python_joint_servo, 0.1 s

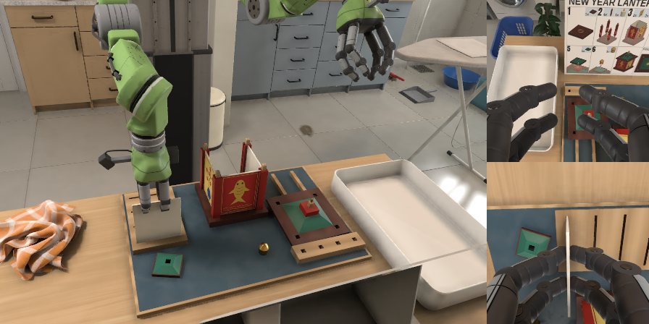R joints -3 20 32 42 142 115 -35, 601 -172 132, 0 0 -100, -100 0 0, 0, tips 18 -6 146, 18 7 146, -18 7 146, -18 -6 146. L joints 14 -22 78 74 44 -110 115, 591 280 391, 65 0 -76, -1 -100 0, 22, tips 18 18 146, 18 -19 146, -18 -19 146, -18 19 146. Torso joints 847. Base. Camera 1200 -234 679, -75 31 -59, 33 94 8
right.servo_j([-0.047, 0.343, 0.567, 0.727, 2.483, 2.002, -0.612])
right.gripper.move(0.000)
right.move_thumb(0.018, -0.006, 0.146)
right.move_index(0.018, 0.007, 0.146)
right.move_middle(-0.018, 0.007, 0.146)
right.move_ring(-0.018, -0.006, 0.146)
left.servo_j([0.237, -0.377, 1.359, 1.290, 0.776, -1.919, 2.006])
left.gripper.move(0.022)
left.move_thumb(0.018, 0.018, 0.146)
left.move_index(0.018, -0.019, 0.146)
left.move_middle(-0.018, -0.019, 0.146)
left.move_ring(-0.018, 0.019, 0.146)
torso.move(0.847)
base.move(0.000, 0.000, 0.000)

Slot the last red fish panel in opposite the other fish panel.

right.servo_j([-0.046, 0.326, 0.625, 0.737, 2.441, 2.079, -0.655])
right.move_thumb(0.018, 0.016, 0.133)
right.move_index(0.018, -0.025, 0.125)
right.move_middle(-0.018, -0.025, 0.125)
right.move_ring(-0.018, 0.025, 0.125)
